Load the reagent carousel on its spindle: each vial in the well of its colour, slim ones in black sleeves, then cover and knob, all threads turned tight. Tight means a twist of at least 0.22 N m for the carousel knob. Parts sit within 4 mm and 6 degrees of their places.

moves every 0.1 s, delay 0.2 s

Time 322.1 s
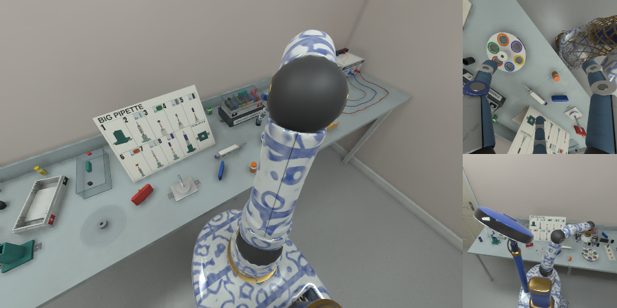C552 R547615378500600500435500424142t500418647i571541647m429541647e524535301

R502506509t500511500i491495500m509495500
R505512519t500511500i490494500m510494500
R508518528500499500500t500509500i491495500m509495500
R511523536501497500500t500507500i491495500m509495500
R512527540501493500500t500505500i491495500m509495500
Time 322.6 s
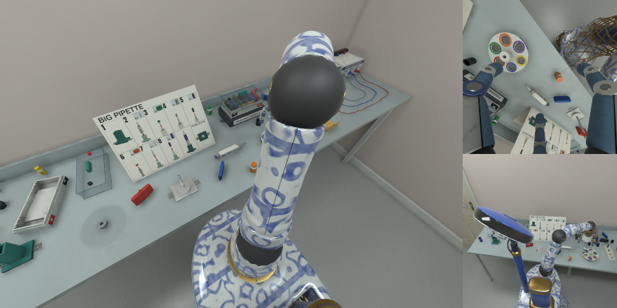C552 R549619383500600499435500424124t500430647i561535647m439535647e526538309

R512529541501490500500t500505500i491495500m509495500
R512532542501489500500t500506500i491495500m509495500
R511532537501490500500t500508500i491495500m509495500
R509532531501492500500t500508500i490494500m510494500
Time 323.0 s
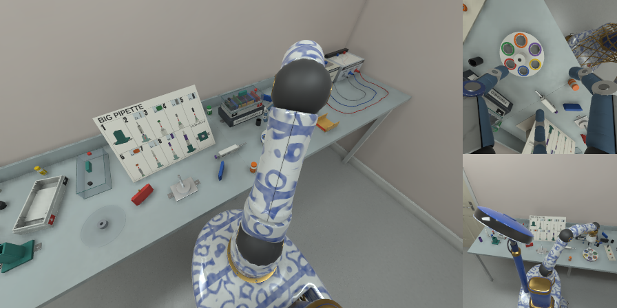C552 R553630399500600499444499417103t500437647i550529647m450529647e532549326

R507529522501495499500t500508500i490494500m510494500
R504525514t500508500i490494500m510494500
R502518507t500508500i490494500m510494500
R501511502501500500500t500509500i495497500m505497500
